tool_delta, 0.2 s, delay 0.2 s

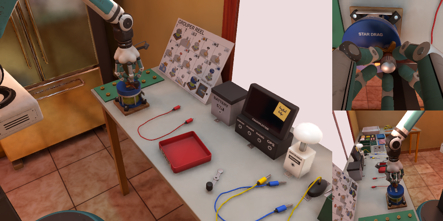R -190 642 1104, 0 100 0, -33 0 -94, 33, tips 0 -25 147, 24 -8 146, 14 20 146, -15 20 147, -23 -7 147. Camera 810, -3 60 80, 100 5 0

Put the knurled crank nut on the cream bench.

R500501505500500531487t500508500i493503500m496494500r504494500l507503500
